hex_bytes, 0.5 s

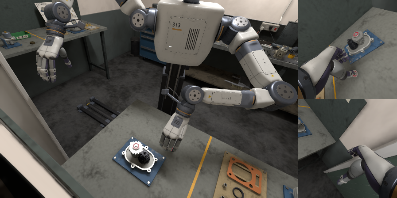R -346 336 525, 0 100 0, -18 0 -98, 96, tips 15 -12 123, 21 106 124, 4 106 125, -13 107 122, -28 104 102. L 114 527 336, 0 100 0, 55 0 83, 41, tips 15 -19 124, 22 -74 125, 3 -75 125, -12 -75 122, -27 -77 110. Base. Camera 607, 4 66 75, 100 -7 0

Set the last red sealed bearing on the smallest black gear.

8008008008008008000008008008008008008008008008008008008008008008007488D19807F78007599338008008007F28087FF800800800800800800800800800800800800
